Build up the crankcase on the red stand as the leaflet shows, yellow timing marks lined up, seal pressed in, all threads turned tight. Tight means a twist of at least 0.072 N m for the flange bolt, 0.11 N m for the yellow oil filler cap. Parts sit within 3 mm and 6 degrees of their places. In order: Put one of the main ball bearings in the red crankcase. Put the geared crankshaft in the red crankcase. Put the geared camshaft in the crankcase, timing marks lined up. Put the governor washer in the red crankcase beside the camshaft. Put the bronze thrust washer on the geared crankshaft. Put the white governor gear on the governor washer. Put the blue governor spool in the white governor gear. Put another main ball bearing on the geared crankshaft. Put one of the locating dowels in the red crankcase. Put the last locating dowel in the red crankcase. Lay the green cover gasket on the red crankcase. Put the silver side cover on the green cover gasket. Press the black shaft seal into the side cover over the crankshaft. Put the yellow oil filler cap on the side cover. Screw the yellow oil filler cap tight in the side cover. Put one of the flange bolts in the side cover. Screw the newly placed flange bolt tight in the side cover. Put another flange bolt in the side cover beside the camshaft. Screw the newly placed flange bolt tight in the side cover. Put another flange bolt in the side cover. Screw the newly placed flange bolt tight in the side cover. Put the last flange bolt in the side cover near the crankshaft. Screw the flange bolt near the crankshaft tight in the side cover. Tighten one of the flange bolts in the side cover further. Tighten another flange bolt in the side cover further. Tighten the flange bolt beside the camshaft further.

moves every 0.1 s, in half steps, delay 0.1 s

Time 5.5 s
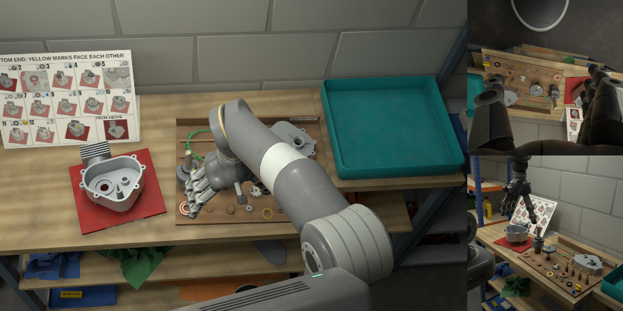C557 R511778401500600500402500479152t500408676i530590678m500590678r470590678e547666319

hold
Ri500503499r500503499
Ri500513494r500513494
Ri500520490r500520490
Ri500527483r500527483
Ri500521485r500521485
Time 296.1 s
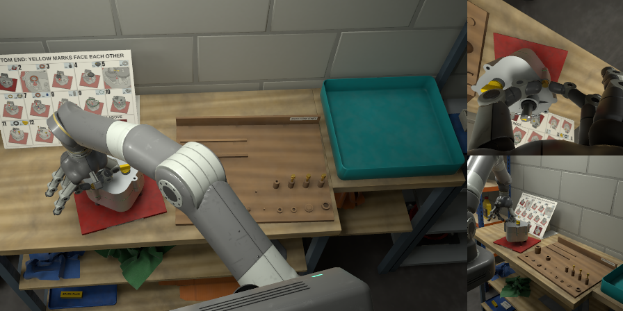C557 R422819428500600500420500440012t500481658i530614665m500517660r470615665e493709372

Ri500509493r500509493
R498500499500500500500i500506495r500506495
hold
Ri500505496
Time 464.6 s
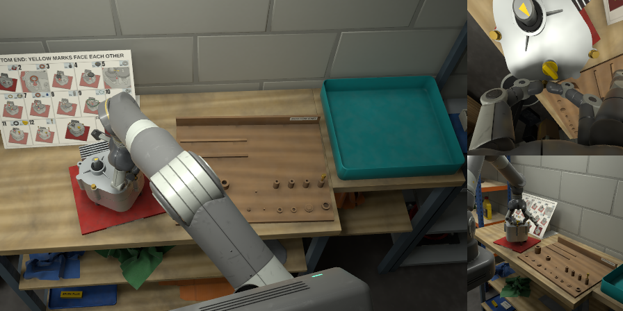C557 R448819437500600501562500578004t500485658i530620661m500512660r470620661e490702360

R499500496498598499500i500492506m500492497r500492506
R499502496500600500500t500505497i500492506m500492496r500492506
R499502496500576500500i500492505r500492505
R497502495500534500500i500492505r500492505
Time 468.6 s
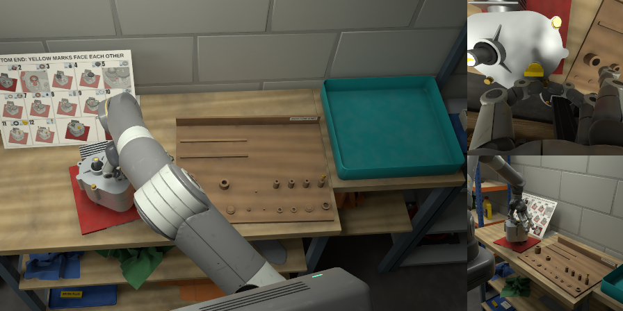C557 R448819436500600500590500543007t500484658i530606671m500515660r470605672e486703357

R500500500500398500500
R500500500500398500500r500505496
R500500500500400500500i500504497r500509494
R499498502500424500500i500511492r500508494
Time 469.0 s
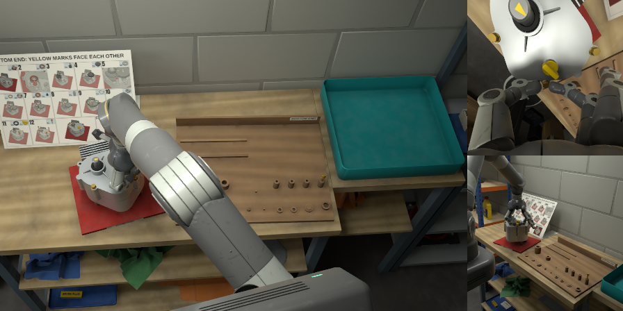C557 R448819436500600500533500594012t500481657i530608670m500517660r470607671e492701362

R499498502500464500500i500513490r500515489
Ri500512491
Ri500508494r500509492
Rr500505496
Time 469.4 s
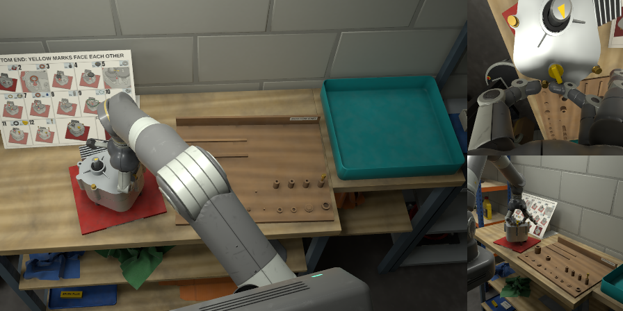C557 R448819436500600501518500598012t500481657i530623659m500517660r470620661e494700363

R502502501500502500500t500505500i500502498m500494499r500505495
R502502501500504500500
R502500501500506500500m500495500e491502495
R500500500500508500500t500501500i500502498m500501500
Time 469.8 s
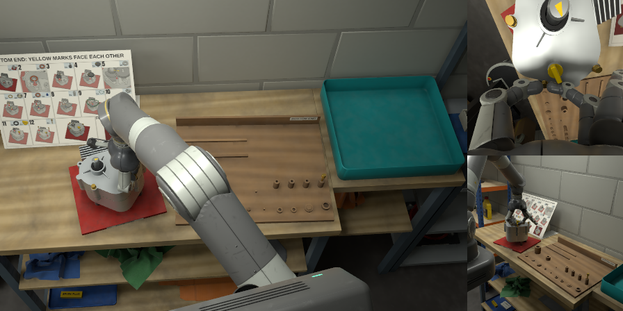C557 R448819436500600500521500598005t500484658i530623659m500512660r470620661e493700363

R500502500500530500500i500501499m500497498r500504496
R502502501500568500500t500502498i500499501m500495497r500501499
R501500498500592500500i500497502r500499500
R501500498500600500500i500496503r500499501
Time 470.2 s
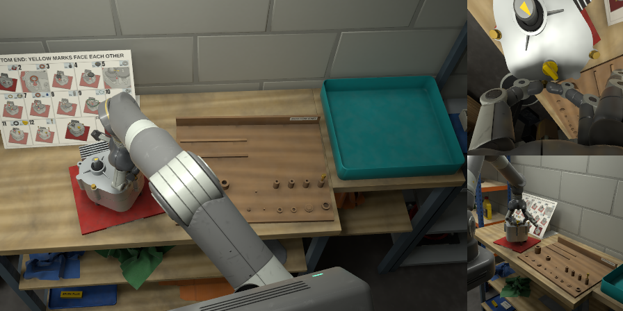C557 R448819437500600501561500579004t500485657i530620661m500512659r470617664e489702360

R501502498500600500500i500496503m500495498r500499500
R499502498500600500500t500503499i500492506m500494498r500500499
R499500498500578500500t500504498i500492506m500493497r500498502
R497502497500536500500i500492505r500492505
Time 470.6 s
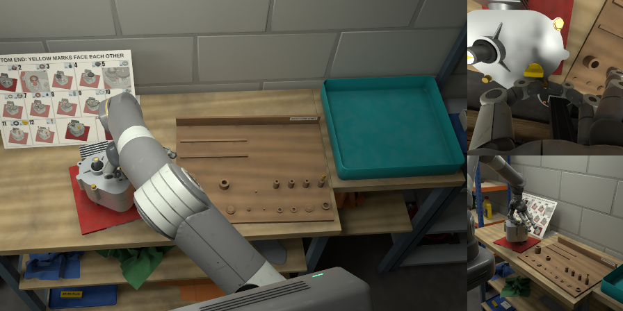C557 R449819437500600500598500519004t500485657i530613667m500512660r470615665e484704356

Ri500493505m500491496
Rt500504498i500492505r500492505
Ri500493504r500492505
R497500497500494500500t500502499i500498501m500495498r500497502
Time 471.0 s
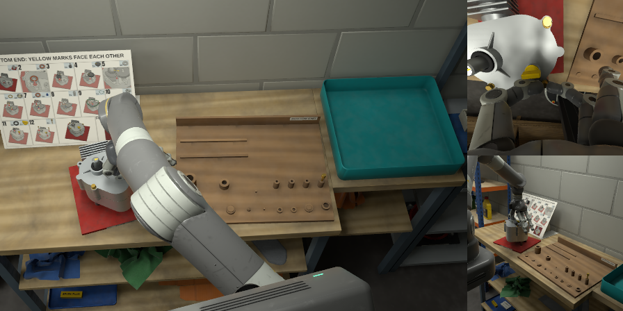C557 R449819437500600500599500515004t500485657i530603673m500512660r470605671e483705355

R497500497500490500500t500499500i500505497m500499500r500504498
R499500498500466500500t500498500m500501500
R499500498500428500500t500497500m500503500
R498500499500404500500t500497500m500503500r500501499
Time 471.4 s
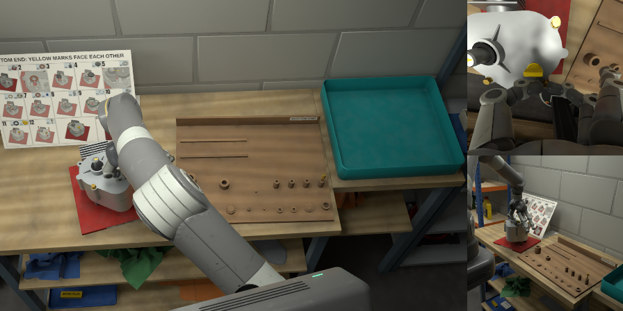C557 R448819436500600501590500543007t500484657i530608670m500514660r470608670e486703357

R498500501500398500500
R499500502500400500500
R500500500500400500500i500508494m500501500r500508494
R500500500500424500500i500512491r500512491
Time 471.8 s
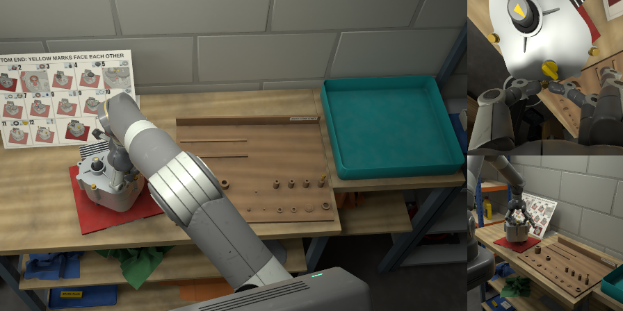C557 R448819436500600501533499594011t500482657i530610669m500516660r470610668e492701362

R500498500500466500500i500512490r500512491
R500500500498492499500i500509493r500509493
Ri500506495
R502500501500502500500r500503497
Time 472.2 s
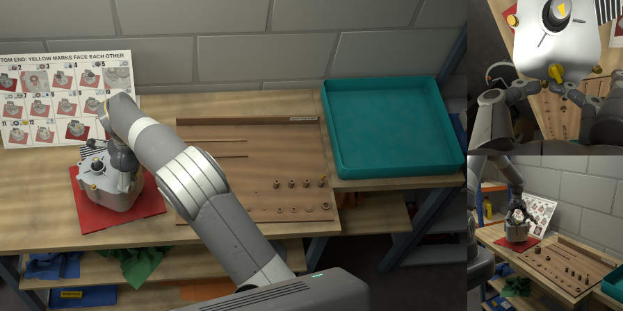C557 R448819436500600500518500598011t500482657i530623658m500516660r470623659e493701364

Rt500505501m500495500r500502498
R500500500500506500500i500501499
R500502500500508500500m500495500
R500502500500508500500t500499500m500498500
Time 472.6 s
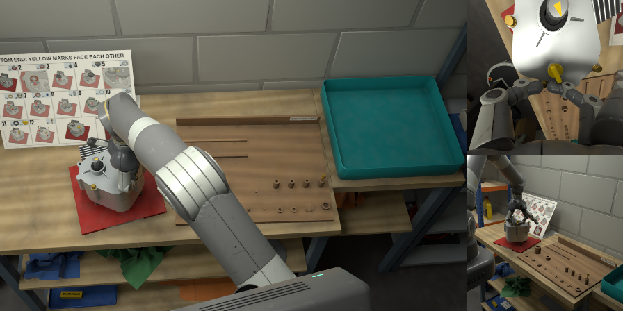C557 R448819436500600500521500598005t500485658i530624657m500513660r470624657e493701363

R502502501500530500500t500501498i500499501m500497498r500499501
R502502501500566500500t500502498i500495505m500495497r500495504
R501502498500588500500t500503498i500493506r500494505
R501500498500596500500i500493506r500493505
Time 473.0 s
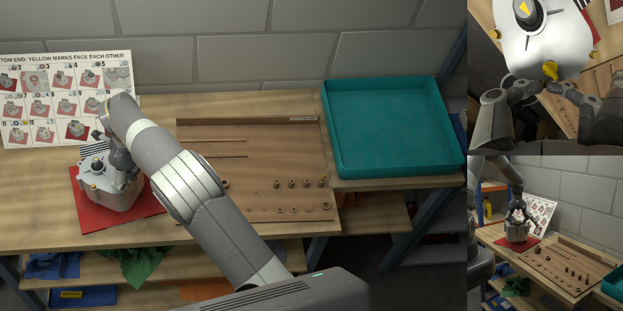C557 R448819437500600500561500579004t500484658i530621661m500512660r470620660e490702361

R501500498500596500500i500495504r500494505e468514475
R499502498500594500500i500495504m500495498r500495504
R499502498500572500500t500504498i500495504m500494497r500494504
R499502498500534500500i500495504r500492505
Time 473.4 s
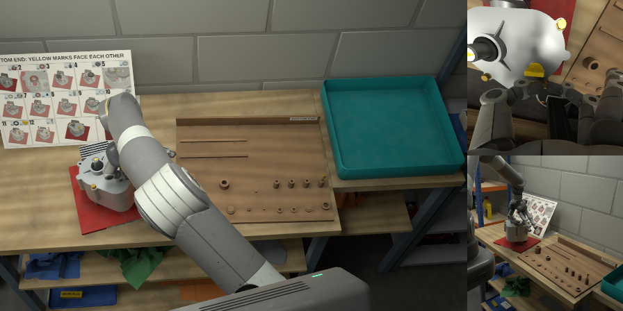C557 R449819437500600500597500524004t500485657i530614666m500512660r470613666e484704356

Rt500504498m500492496r500492505
Rr500493504
Rt500505498i500498501m500491496r500493504
R499500498500496500500t500502499i500499500m500496498r500499501
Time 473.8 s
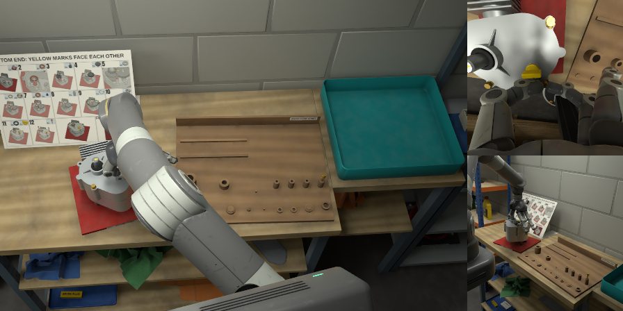C557 R449819437500600500598500520004t500485657i530610669m500512660r470604671e483705356

R499500498500490500500t500499500i500501499m500499500r500504498
R499500498500466500500t500498500i500502499m500501500
R499500498500428500500t500497500i500502499m500503500
R498500499500404500500t500497500m500503500
